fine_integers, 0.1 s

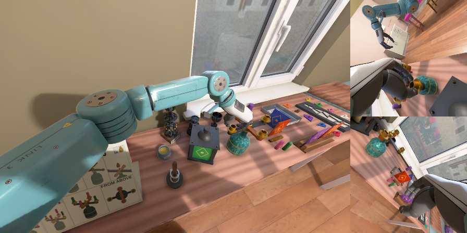R 378 -592 242, 6 -31 -95, 98 20 0, 31, tips 15 24 125, 22 70 126, 4 70 125. L 516 -233 210, 28 -17 -95, 37 93 -5, 23, tips 15 -27 125, 21 -65 127, 4 -64 125. Base. Head 0 42. Camera 195 0 547, 74 0 -67, 0 -100 0
37808,-59226,24189,18192,22270,-2991,3147,1491,2352,12479,2155,6979,12556,401,7019,12545,51558,-23308,20954,5251,27767,-1629,2251,1473,-2687,12502,2124,-6462,12656,407,-6412,12526,0,0,0,7,7314

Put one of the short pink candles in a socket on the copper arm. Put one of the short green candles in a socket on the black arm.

37805,-59225,24189,18192,22270,-2991,3178,1482,2364,12479,2157,6961,12553,404,7025,12541,51558,-23207,22854,5254,27768,-1626,3322,1473,-2287,12402,2124,-7062,12556,416,-7044,12520,3,-17,0,7,7318
